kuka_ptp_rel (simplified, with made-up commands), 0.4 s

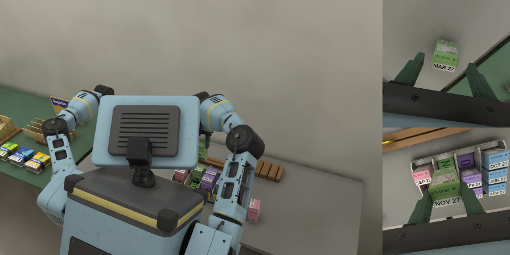R joints 148 0 -113 65 -55 83 57, 557 21 202, 0 0 -100, 1 -100 0, 46. L joints 131 58 -102 63 97 -91 34, 578 521 115, 0 0 -100, -48 87 0, 72. Torso joints 370. Base. Camera -403 -454 1104, 70 38 -61, 44 -90 -5

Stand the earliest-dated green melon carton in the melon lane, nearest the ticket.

R: PTP_REL {A1 -2.33, A2 0.54, A3 -1.23, A4 2.54, A5 -1.84, A6 -3.40, A7 1.31}
R: GRIP(42.6)
L: PTP_REL {A1 -2.26, A2 -1.38, A3 0.26, A4 -2.93, A5 -0.02, A6 1.70, A7 -1.53}
L: GRIP(65.9)
